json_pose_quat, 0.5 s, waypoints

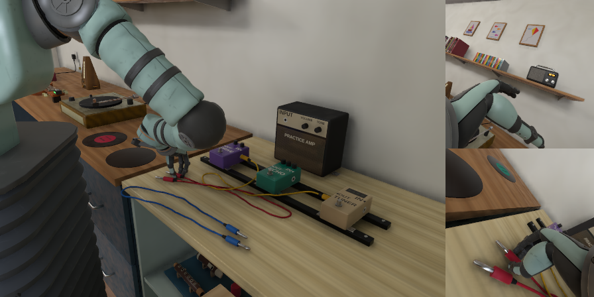R 272 -365 772, 1 0 -100, 83 -55 1, 16, tips 13 25 104, 18 55 106, 3 52 105. L 483 70 1176, 12 -98 -14, -91 -5 -41, 81, tips 13 10 103, 18 -89 104, 3 -89 105. Camera -629 -482 1234, 92 -2 -39, -2 -100 0
{"right": {"position": [0.272, -0.365, 0.772], "rotation": [0.003, 0.881, 0.473, 0.001], "gripper": 0.016, "thumb": [0.013, 0.025, 0.104], "index": [0.018, 0.055, 0.106], "middle": [0.003, 0.052, 0.105]}, "left": {"position": [0.483, 0.070, 1.176], "rotation": [0.321, 0.446, -0.610, 0.571], "gripper": 0.081, "thumb": [0.013, 0.010, 0.103], "index": [0.018, -0.089, 0.104], "middle": [0.003, -0.089, 0.105]}}

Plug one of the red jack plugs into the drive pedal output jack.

{"right": {"position": [0.270, -0.365, 0.768], "rotation": [-0.001, 0.881, 0.473, -0.003], "gripper": 0.000, "thumb": [0.013, 0.025, 0.105], "index": [0.018, 0.045, 0.105], "middle": [0.003, 0.050, 0.105]}}
